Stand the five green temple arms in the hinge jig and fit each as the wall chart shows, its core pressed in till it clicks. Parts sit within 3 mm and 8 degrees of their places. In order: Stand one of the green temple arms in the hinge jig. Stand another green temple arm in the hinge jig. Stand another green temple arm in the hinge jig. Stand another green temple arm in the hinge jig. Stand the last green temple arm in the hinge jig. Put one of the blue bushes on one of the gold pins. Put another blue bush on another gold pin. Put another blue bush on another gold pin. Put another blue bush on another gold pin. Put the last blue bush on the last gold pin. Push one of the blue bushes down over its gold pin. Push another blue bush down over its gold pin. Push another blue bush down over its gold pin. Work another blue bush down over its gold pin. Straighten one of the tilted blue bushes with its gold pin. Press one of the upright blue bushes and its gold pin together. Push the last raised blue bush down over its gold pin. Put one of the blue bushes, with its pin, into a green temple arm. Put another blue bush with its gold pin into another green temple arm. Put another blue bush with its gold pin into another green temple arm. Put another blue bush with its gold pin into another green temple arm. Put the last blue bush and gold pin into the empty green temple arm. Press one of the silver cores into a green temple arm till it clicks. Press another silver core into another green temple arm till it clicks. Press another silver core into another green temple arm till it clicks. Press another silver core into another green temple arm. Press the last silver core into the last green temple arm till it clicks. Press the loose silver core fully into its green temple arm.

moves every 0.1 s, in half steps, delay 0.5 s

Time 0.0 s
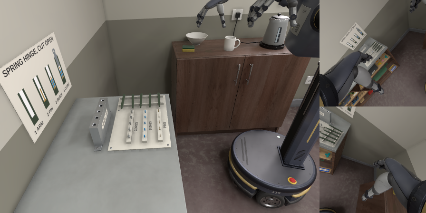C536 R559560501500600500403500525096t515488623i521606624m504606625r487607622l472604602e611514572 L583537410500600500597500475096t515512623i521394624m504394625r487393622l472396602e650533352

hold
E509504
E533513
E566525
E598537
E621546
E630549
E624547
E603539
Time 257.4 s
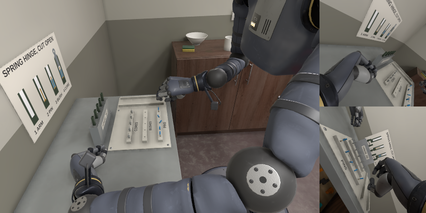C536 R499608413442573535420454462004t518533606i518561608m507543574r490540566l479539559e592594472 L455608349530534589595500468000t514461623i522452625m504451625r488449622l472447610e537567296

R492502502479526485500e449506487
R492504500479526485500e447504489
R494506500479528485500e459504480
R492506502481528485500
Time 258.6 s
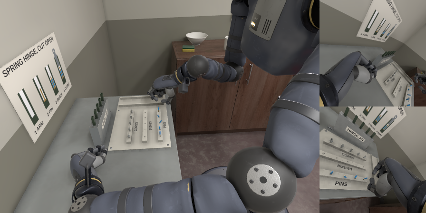C536 R496611414491599511408487538004t518533606i518561608m507543574r490540566l479539559e577599451 L455608349530534589595500468000t514461623i522452625m504451625r488449622l472447610e537567296

R498510502i501495500
R500508502t500502500i501495500
R500506500i501495500
R500504500t500502500i500496499
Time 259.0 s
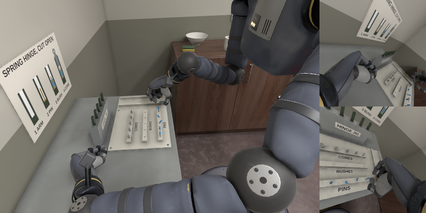C536 R495613414499600502414498552003t518534606i518560608m507543574r490540566l479539559e575599446 L455608349530534589595500468000t514461623i522452625m504451625r488449622l472447610e537567296

R500504500t500503500
Rt500504500
Rt500500499
Rt500500499i500498499m500500499
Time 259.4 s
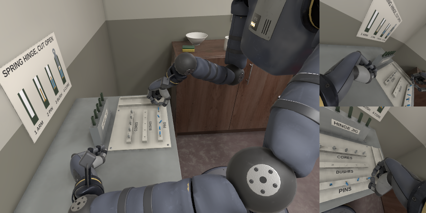C536 R495615414500600500415500553000t517538606i519553608m507544574r490540566l479539559e576599446 L455608349530534589595500468000t514461623i522452625m504451625r488449622l472447610e537567296

Rr500500499 Li500498500
Rm500500499l500500499
hold
Rm500500499
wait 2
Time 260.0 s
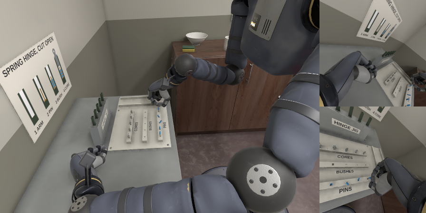C536 R495616414500600500415500553000t517539606i519551608m507543573r490540565l478539558e576599446 L455608349530534589595500468000t514461623i521452625m504451625r488449622l472447610e537567296

R500504502
R500508504
R500510504
R500508502r500501499
R500506500
R500506500
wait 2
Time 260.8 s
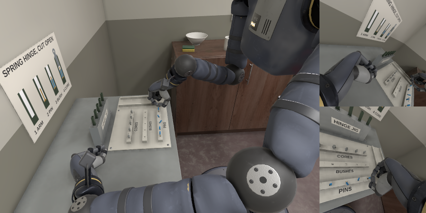C536 R495617414500600500415500553000t517539606i519551608m507544572r490540565l478539558e576599447 L455608349530534589595500468000t514461623i521452625m504451625r488449622l472447610e537567296

hold
hold
hold
R500504500
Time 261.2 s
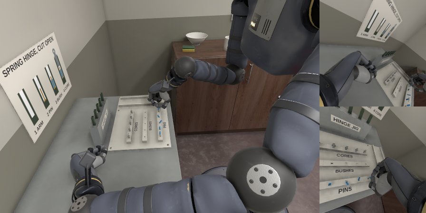C536 R495618414500600500415500553000t517539606i519551607m507544572r490541564l478539558e577599447 L455608349530534589595500468000t514461623i521452625m504451625r488449622l472447610e537567296

R500506500
R502508502
R502510502
R502510500
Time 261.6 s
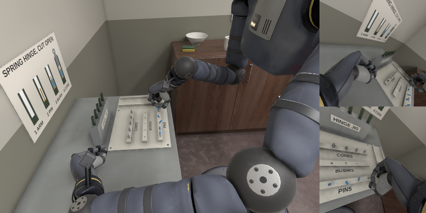C536 R495618414500600500415500553000t517539606i519551607m507544572r490541564l478539558e577599447 L455608349530534589595500468000t514461623i521452625m504451625r488449622l472447610e537567296

R502510500
hold
hold
R500512500
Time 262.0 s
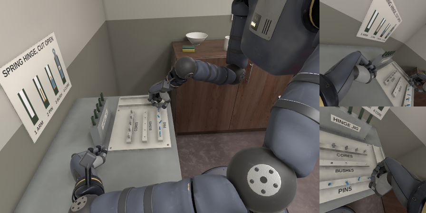C536 R495618414499600500415499553000t517539605i519551607m507544572r490541564l478539558e577599447 L455608349530534589595500468000t514461623i521452625m504451625r488449622l472447610e537567296

R500514498
hold
R502514498
hold
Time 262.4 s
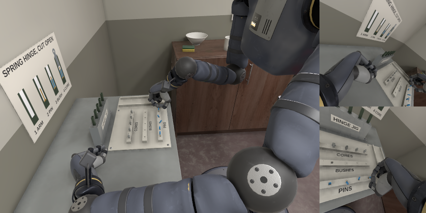C536 R495618414499600500415499553000t517539605i519551607m507544572r490541564l478539558e577599447 L455608349530534589595500468000t514461623i521452625m504451625r488449622l472447610e537567296

hold
hold
R500516502
R500518502
